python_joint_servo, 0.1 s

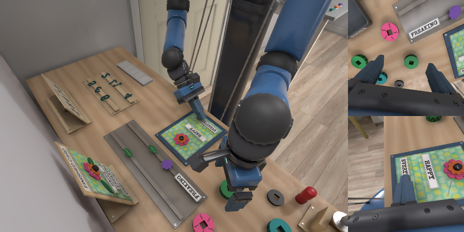R joints -39 -17 103 39 -55 121, 285 100 31, 8 73 -68, 99 -11 0, 0. L joints 13 11 103 0 -113 123, 481 310 119, 1 0 -100, -69 -73 -1, 94. Torso joints 716. Camera 709 342 556, -50 -44 -74, -68 73 3
right.servo_j([-0.682, -0.302, 1.799, 0.683, -0.964, 2.113])
right.gripper.move(0.000)
left.servo_j([0.232, 0.188, 1.790, 0.002, -1.971, 2.154])
left.gripper.move(0.094)
torso.move(0.716)

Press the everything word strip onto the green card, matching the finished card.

right.servo_j([-0.668, -0.315, 1.824, 0.677, -0.988, 2.113])
